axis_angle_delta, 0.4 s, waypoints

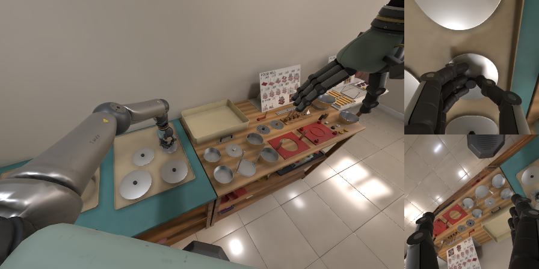R 471 -239 548, 0 0 -100, 0 100 0, 126, tips 0 -75 145, 23 74 147, 0 74 147, -23 74 147. L 662 332 30, 0 -2 -100, 40 -92 1, 13, tips 0 16 145, 23 -14 146, 0 -15 147, -23 -10 146. Base. Camera 133 14 753, 66 12 -74, 18 -98 0

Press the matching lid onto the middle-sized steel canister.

right position: 0.0 0.0 0.0; thumb: 0.0 0.0 0.0; index: 0.0 0.0 0.0; middle: 0.0 0.0 0.0; ring: 0.0 0.0 0.0
left position: -0.1 0.1 -0.3; rotation: 0.43 0.89 0.12 0.3; gripper: 1.2; thumb: 0.0 0.0 0.0; index: 0.0 0.6 0.0; middle: 0.0 0.0 0.0; ring: 0.0 0.0 0.0
base: 0.0 0.0 0.0
